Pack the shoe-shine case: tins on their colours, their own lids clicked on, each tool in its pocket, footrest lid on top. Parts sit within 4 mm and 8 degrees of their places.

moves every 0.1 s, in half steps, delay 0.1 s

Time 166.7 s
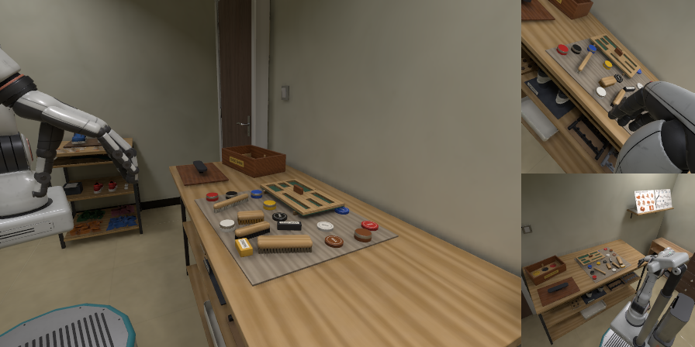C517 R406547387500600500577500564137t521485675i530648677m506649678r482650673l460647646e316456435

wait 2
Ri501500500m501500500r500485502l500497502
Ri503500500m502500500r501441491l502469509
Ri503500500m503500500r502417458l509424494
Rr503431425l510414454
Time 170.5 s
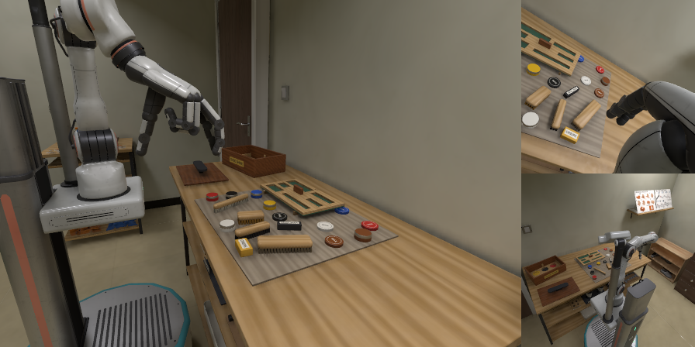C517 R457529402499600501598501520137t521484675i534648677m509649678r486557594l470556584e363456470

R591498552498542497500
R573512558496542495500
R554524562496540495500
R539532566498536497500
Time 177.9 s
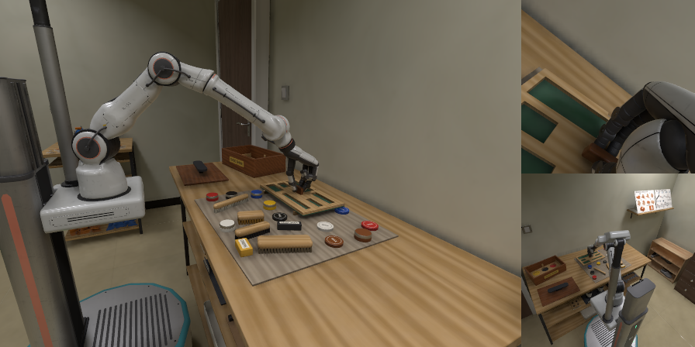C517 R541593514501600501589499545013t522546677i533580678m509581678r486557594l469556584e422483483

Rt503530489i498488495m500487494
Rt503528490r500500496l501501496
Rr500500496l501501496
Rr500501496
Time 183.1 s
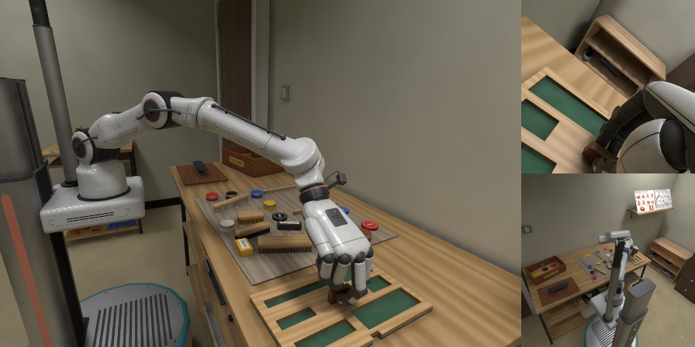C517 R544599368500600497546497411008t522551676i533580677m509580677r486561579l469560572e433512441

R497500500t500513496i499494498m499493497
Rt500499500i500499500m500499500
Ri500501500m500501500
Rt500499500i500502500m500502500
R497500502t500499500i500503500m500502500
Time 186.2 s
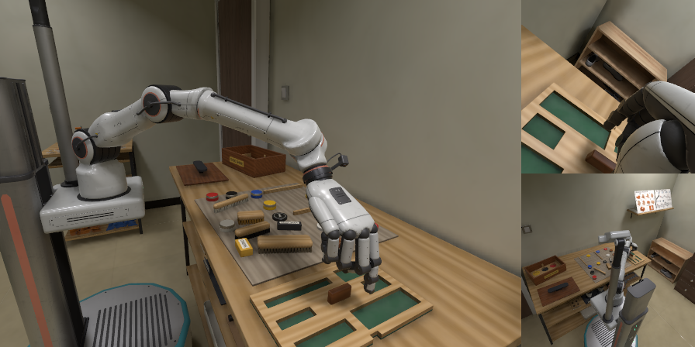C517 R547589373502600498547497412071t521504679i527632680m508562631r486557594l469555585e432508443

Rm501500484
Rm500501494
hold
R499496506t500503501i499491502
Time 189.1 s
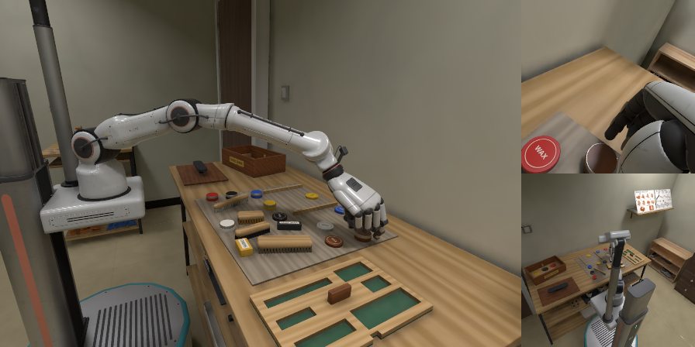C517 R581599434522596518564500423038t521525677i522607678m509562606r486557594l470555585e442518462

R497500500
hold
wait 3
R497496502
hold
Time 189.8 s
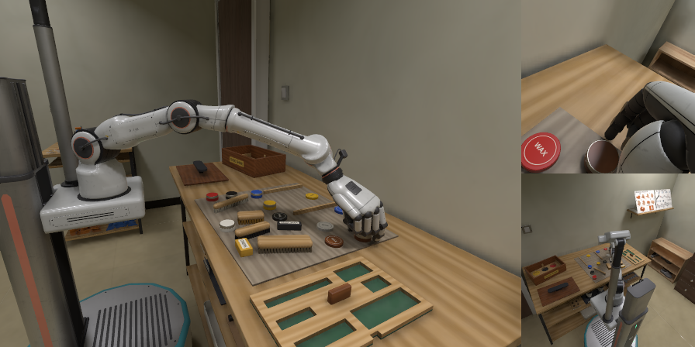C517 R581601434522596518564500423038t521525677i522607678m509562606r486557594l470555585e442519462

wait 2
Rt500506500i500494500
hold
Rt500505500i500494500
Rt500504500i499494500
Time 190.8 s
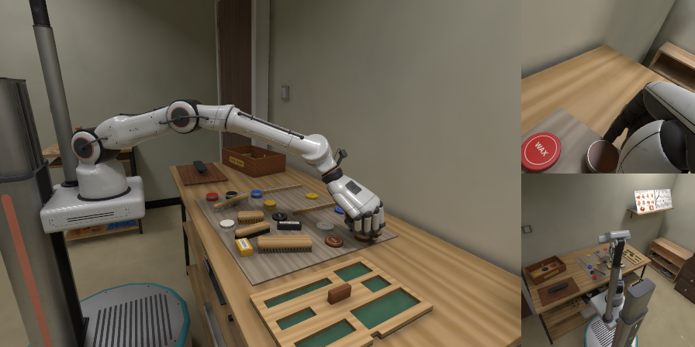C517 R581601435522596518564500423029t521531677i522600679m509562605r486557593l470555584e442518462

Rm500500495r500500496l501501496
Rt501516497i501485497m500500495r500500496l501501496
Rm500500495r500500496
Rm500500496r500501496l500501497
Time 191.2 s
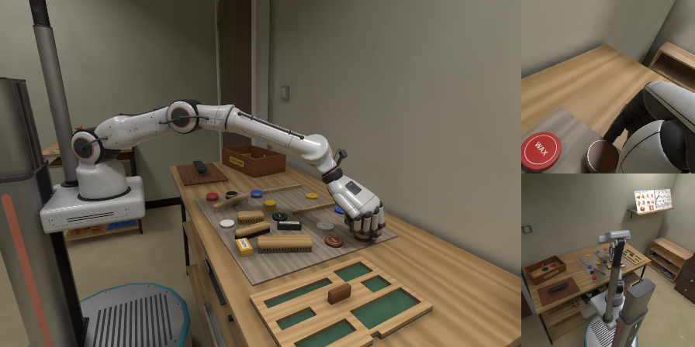C517 R581601435522596518564500423027t521532677i521599678m509562598r486557588l470557579e442518462

Rt501516497m500500496r500501496l500501497
R493490508500498500500m500500496r500501496l500501497
R487482520500494500500m500500496r499501496l500501497
R477470542499488498500
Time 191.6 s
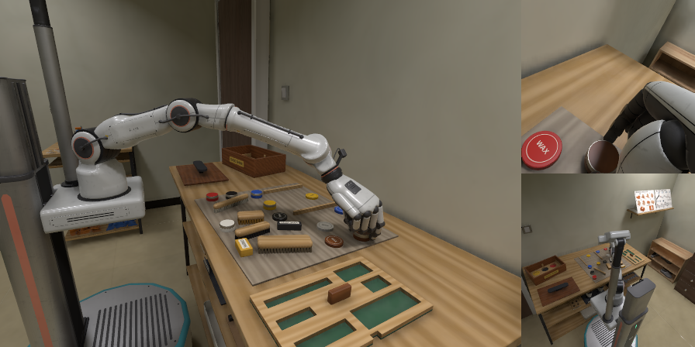C517 R580600436522596518565500424027t521532677i521599678m509562593r486558583l470558575e442517462

R461464572500480500500m500501497r499502498l500501498
R449458596500472500500
R442458606500468500500m500502498r500502499
R440460610501468502500
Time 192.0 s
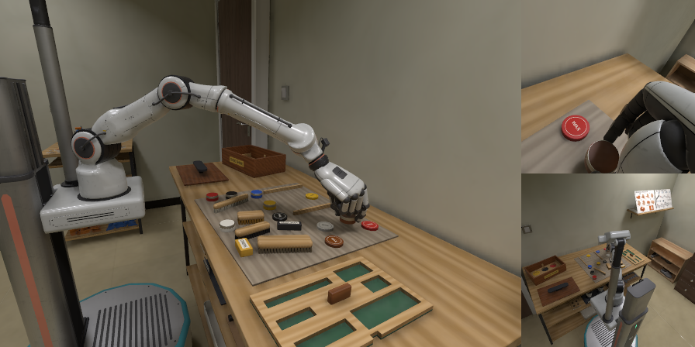C517 R572593453519596521577499436028t521532677i521599678m509563589r486560580l469559573e435501467

R441462612501468502500
R440464613501468502500
R440464613502466503500
R441466614502466503500
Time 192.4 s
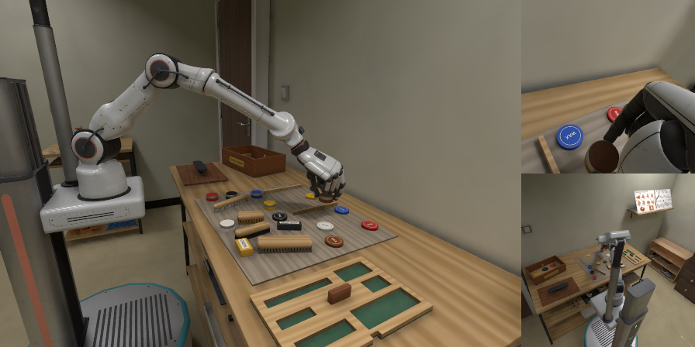C517 R558585477514596524590498456028t521532677i521599678m509564588r486560580l469559572e424485474

R441468614501466502500
R439468616501466502500
R441470614502466503500
R442470616502466503500
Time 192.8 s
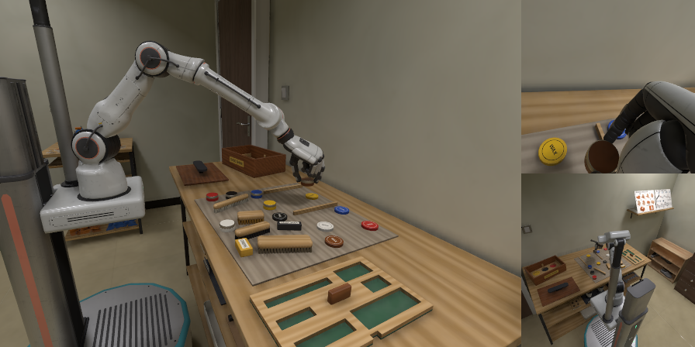C517 R545578502508596526598498479028t521532677i521599678m509564588r486560580l469559572e415476480

R441472614502466503500t500516497i503485497r499501499
R440472617502466503500
R440474617502466503500
R442476616503466500500
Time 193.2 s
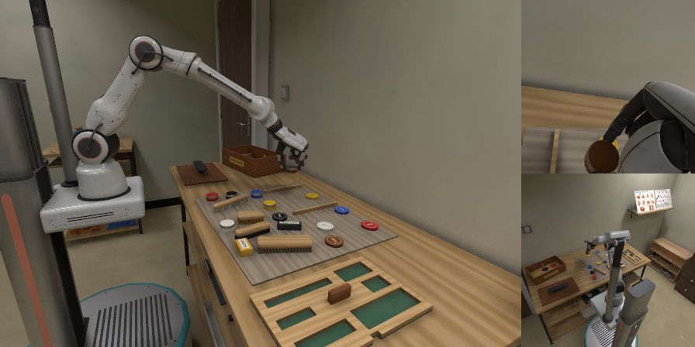C517 R532573527500596527600499504028t520532677i522599678m509564588r485561580l469559572e407471485

R442478616503466500500
R442476616502466503500
R440478617502466503500
R440480617504466502500
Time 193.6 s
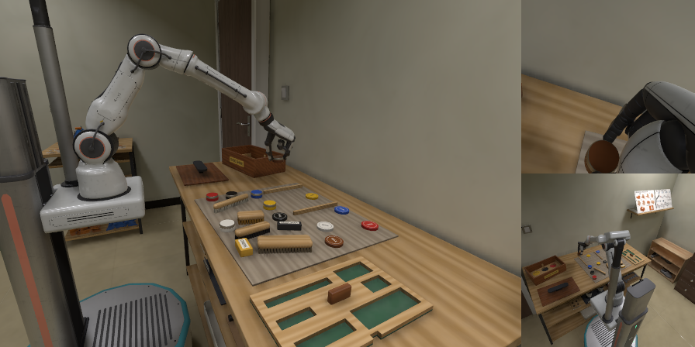C517 R519569553493596525596500529028t520532677i522599678m509564588r485561580l469559572e403469491

R439482618503466500500
R440484620503466500500
R440486620503464500500
R440490620502464503500
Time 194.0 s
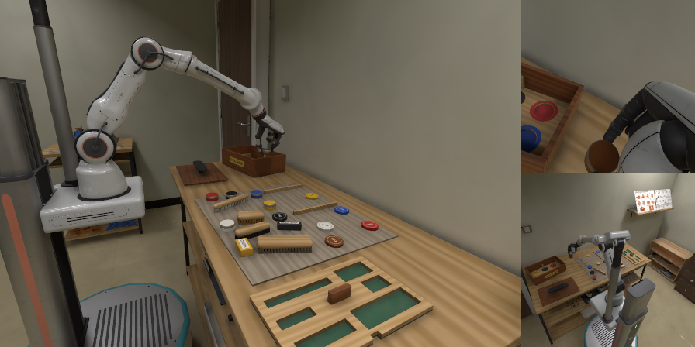C517 R506565578487596523585500552028t520532677i522599678m509564588r485561580l469559572e401470497

R440490620502466503500
R440494620504466502500
R440498617503466500500
R440502620503466500500
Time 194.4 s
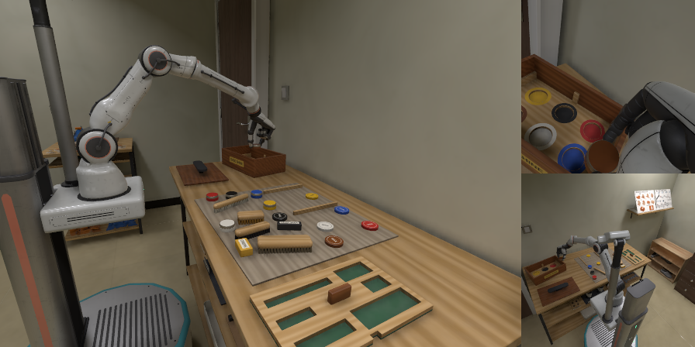C517 R492564604480596518569500572028t520532677i522599678m509564588r485561580l469559572e404475507

R440506617504468502500
R439514618504468502500t502516497
R439522618504468502500
R441532612504468502500
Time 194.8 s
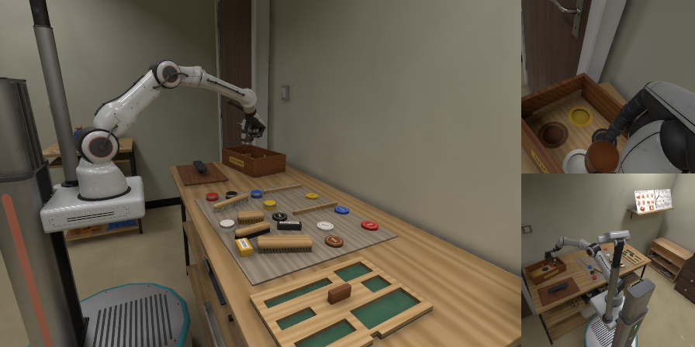C517 R479567630476596512549501587028t520532677i522599678m509564588r485561580l469559572e407485520

R445546606504470499500
R451562594504474499500
R461574572504480502500
R475580546504486502500
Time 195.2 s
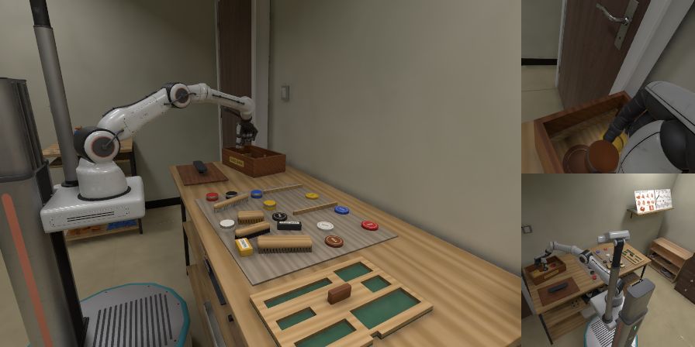C517 R467578651474596507529501596028t520532677i522599678m509564588r485561580l469559572e411504535

R488580524
R496564508
R498542501503500500500
R499522498
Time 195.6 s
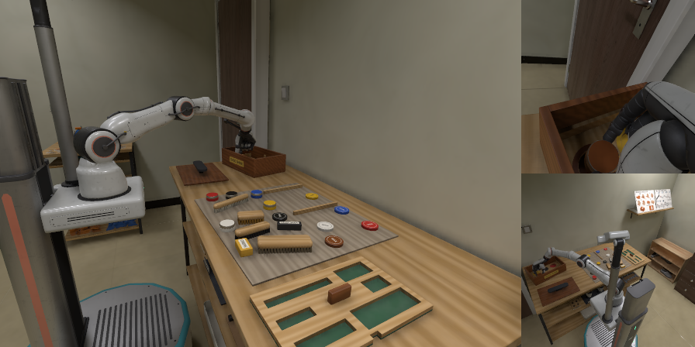C517 R465594657473596506524500597028t520532677i522599678m509564588r485561580l469559572e413517541

R500510497t503516497i501485497
hold
hold
R499496498
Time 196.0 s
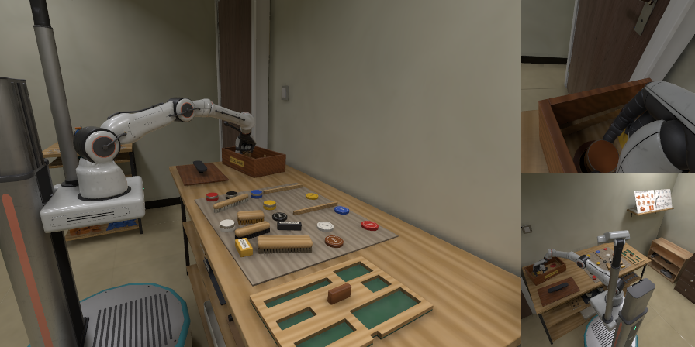C517 R465596657473596507524500597028t522532677i521599678m509564588r485561580l469559572e413518541

hold
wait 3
R499498496
R500498493
hold
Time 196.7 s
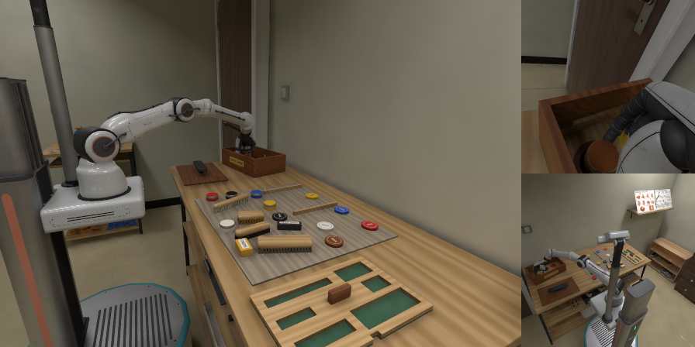C517 R465596657473596507524500597028t522532677i521599678m509564588r485561580l469559572e413518541

hold
hold
R493498500t500516497
R488498501
R492500499
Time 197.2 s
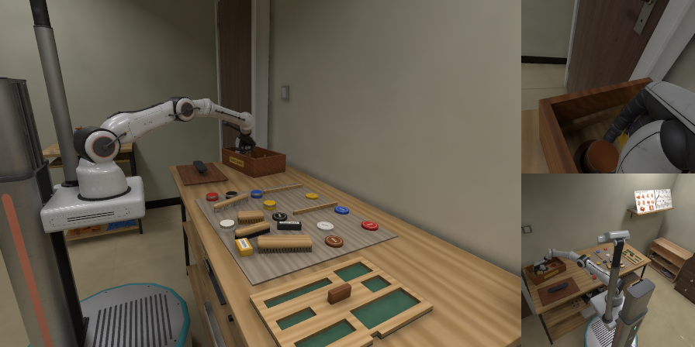C517 R465596656473596507524500597028t522532677i521599678m509564588r485561580l469559572e413518541

R498502497
R500508497
R500510497
R498506497
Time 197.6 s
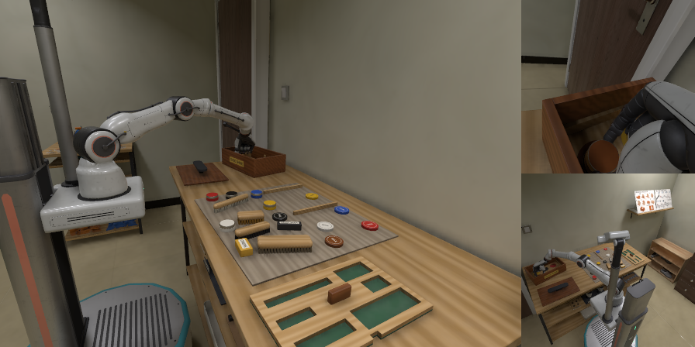C517 R464598657473596507524500597028t521533677i521599678m509564588r485561580l469559572e413517541

hold
hold
hold
Rt501512498i502488498
R500494497t500504499i500496499
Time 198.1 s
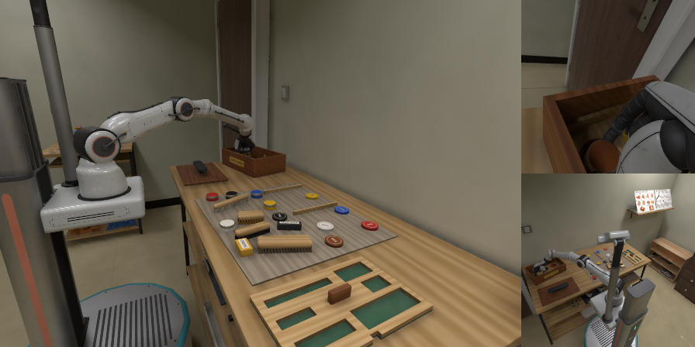C517 R464599657473596507524500597028t521532677i521599678m509564588r485561580l469559572e413518541

Rt500499500i500501500
Rt500499500i500501500
R498498497t500498500i500502500
Rt500498500i500502500
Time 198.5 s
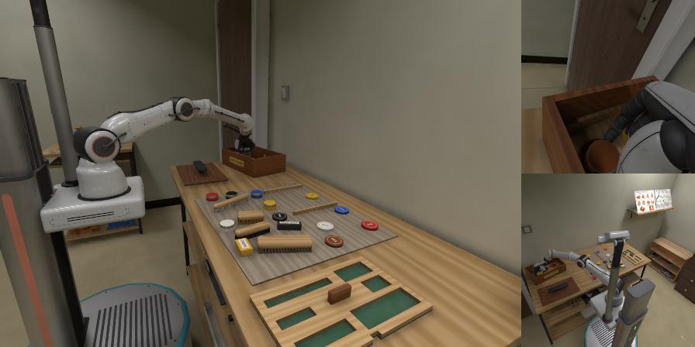C517 R464598657473596507524500597031t521531677i521601678m509564588r485561580l469559572e413518541

Rt500495500i500506500m500499503r500499502l500499502
Ri500505500m500499508r500498506
Rt500498500m500499508r500498505l501497507
R499496498t500499500m499500509r500498509l501499504
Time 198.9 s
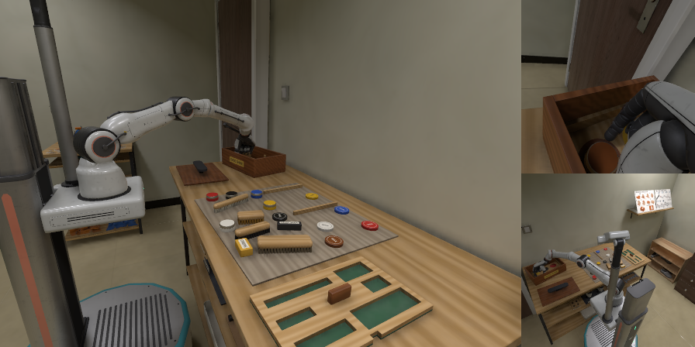C517 R464598657473596507524500597037t521527677i521607679m509563592r485559582l468558574e413517541

R499482498m499500508l501498507
R499462496m500499507r500499507l501499506
R500430493m500500503r500500503l501498504
R500406487m500500502r500500502l501500502
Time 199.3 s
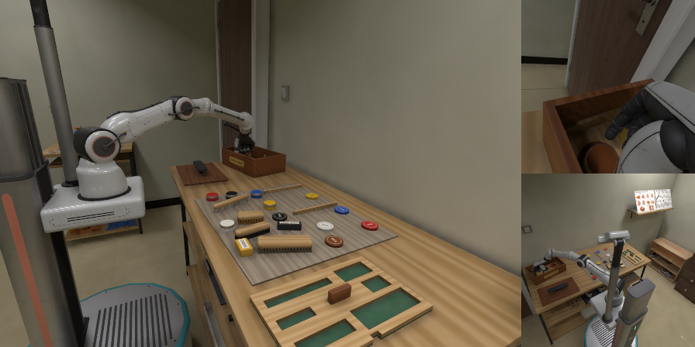C517 R464595657473596507524500597038t521526677i521607678m509562603r486557592l469556582e412516541

R500400470499498498500
R502408449l500500501
R502420423500498497500m500500501l500500501
R503432398499496496500
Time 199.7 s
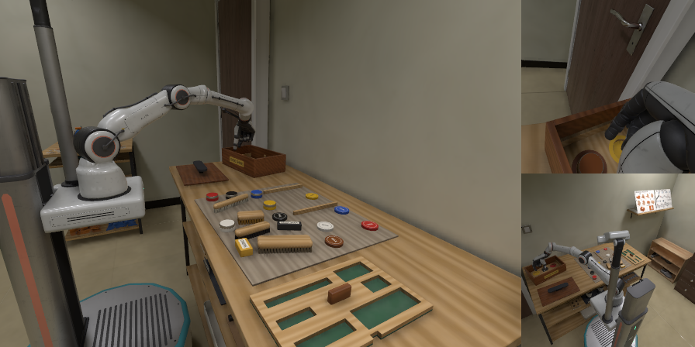C517 R464575651474596507524499597038t521526677i521608678m509562605r486557594l470555584e410503535

R504448382498494497500
R504464375496494498500
R503476370496494498500
R503484370496494498500
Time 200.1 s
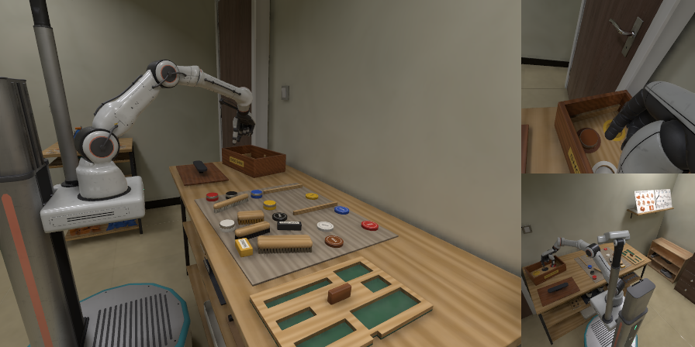C517 R465564627478597507521498598038t521526677i521608678m509562605r486557594l469555585e404482520

R504492369496494498500
R506496368496494498500
R506502368496494495500
R506506368
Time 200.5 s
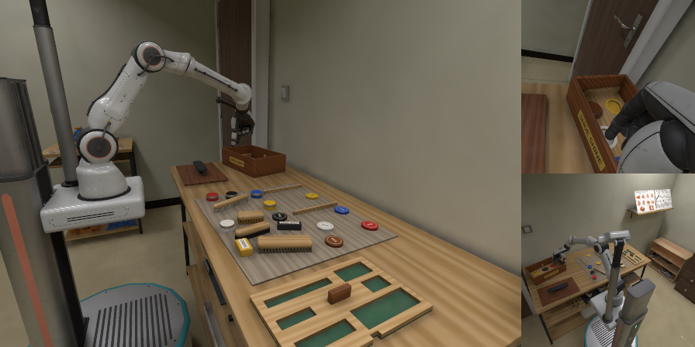C517 R467562598481598505518498598038t521526677i521608678m509562605r486557594l469555585e398470504

R503510368496496498500
R504512369495494496500
R504516369495494496500
R504518369496494498500
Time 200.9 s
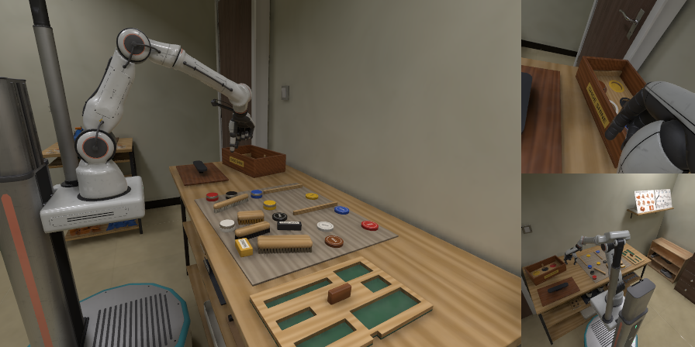C517 R468564570485599504515498599038t521526677i521608678m509562605r486557594l469555585e392464492

R504520369496494498500
R506520371495494496500
R506524371496494495500
R504526369
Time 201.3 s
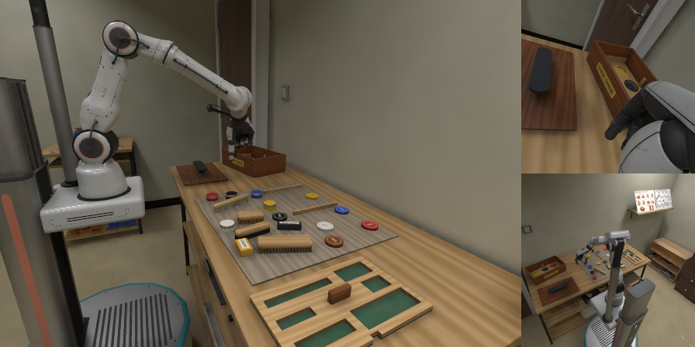C517 R469568542488599503511499599038t521526677i521608678m509562605r486557594l469555585e388461484

R506528371496496498500
R506528371495494496500
R504530372496494495500
R505532374498496497500
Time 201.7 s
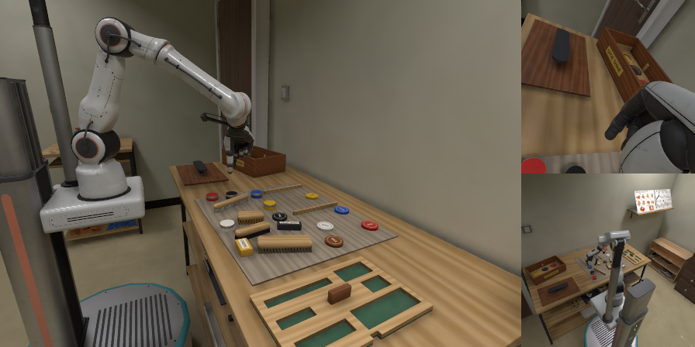C517 R471574514492600502508499600038t521526677i521608678m509562605r486557594l469555585e388461477

R504534375496496498500
R505536374496494498500
R506536375496494495500
R506538375496496495500
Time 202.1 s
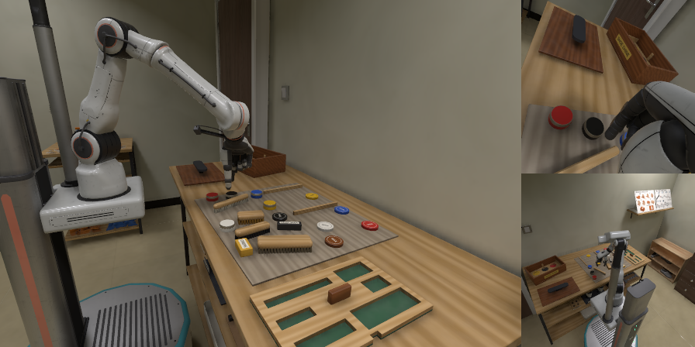C517 R472581487495600502505499600038t521526677i521608678m509562605r486557594l469555585e393463469

R503540378498496497500
R504542385496496498500
R504540402496496498500
R504534425498496497500
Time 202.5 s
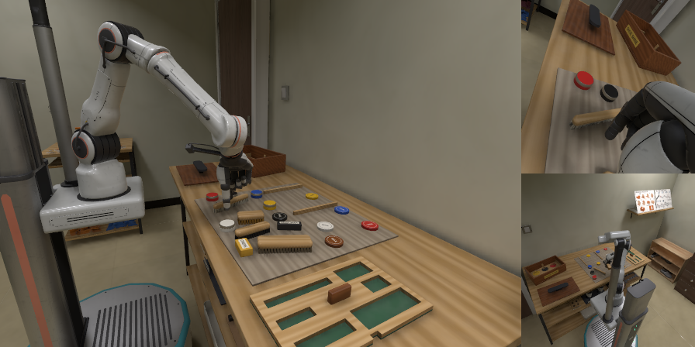C517 R473589460498600501502499600038t521526677i521608678m509562605r486557594l469555585e400468459

R502526449
R500518473
R500510490
hold
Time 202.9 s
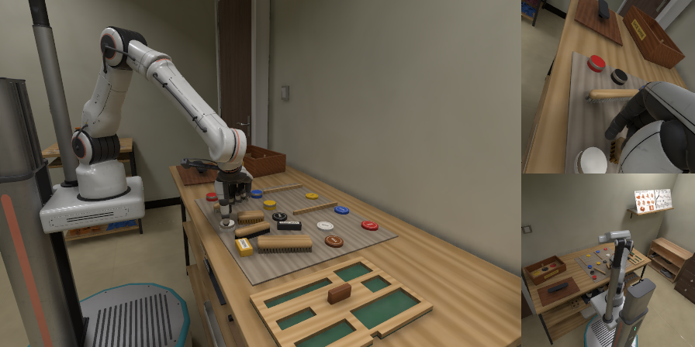C517 R474595448500600501500499600038t521526677i521608678m509562605r486557594l469555585e404472453

hold
hold
R497498500
hold
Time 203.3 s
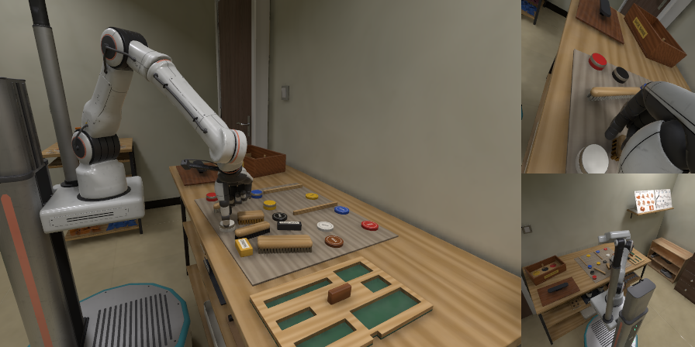C517 R474596448500600500500500600038t521526677i521608678m509562605r486557594l469555585e405473453

R498500501
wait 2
R498498501
hold
R498500501499500498500
R496510501
